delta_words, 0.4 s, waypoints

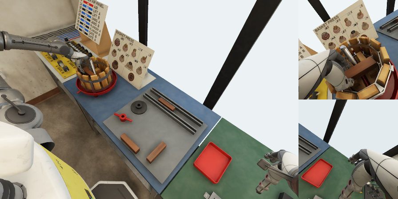R 377 477 112, 0 100 0, 71 0 70, 104, tips 9 -10 133, 25 112 135, 7 113 135, -11 113 131. L -407 640 780, 3 99 -13, -66 -8 -74, 24, tips 15 -29 134, 26 -69 136, 7 -70 135, -11 -47 60. Base. Camera 782, 3 77 64, 100 -3 0

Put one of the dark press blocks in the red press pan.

R right 0 tipaway 0 L right 1 down 3 near 1 tipaway 0 close 15t502473491i498514496m499514494r500500500
